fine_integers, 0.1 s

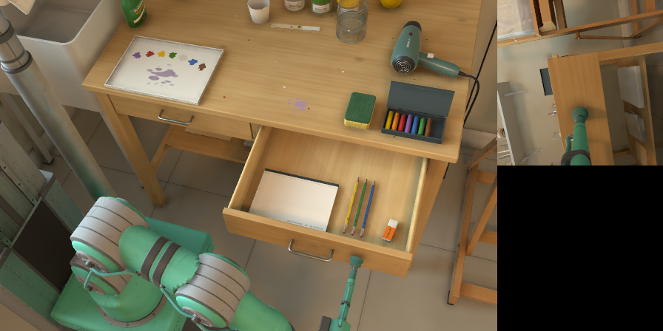R 539 234 51, 0 100 -8, 0 -8 -100, 40. Camera 583 -300 1239, -27 50 -82, 94 32 -11
53857,23373,5132,-16464,-31,-8,4000

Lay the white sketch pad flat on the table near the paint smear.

53054,22068,6490,-18017,12,36,4000
